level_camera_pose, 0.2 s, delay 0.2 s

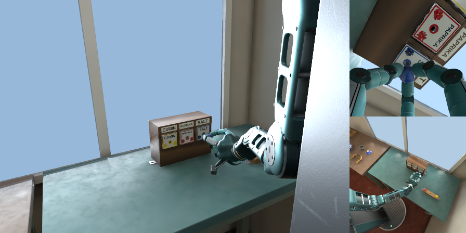R 116 338 810, -47 1 88, -8 -100 -4, 14, tips 0 -16 152, 13 7 152, -13 8 151. Base. Camera 430, -1 30 95, 100 4 0
R529585452453501588492400496014t500500500i500500500m500500500 B500500500

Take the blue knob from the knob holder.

R529585453454500589492400496000t500521488i473486481m523487484
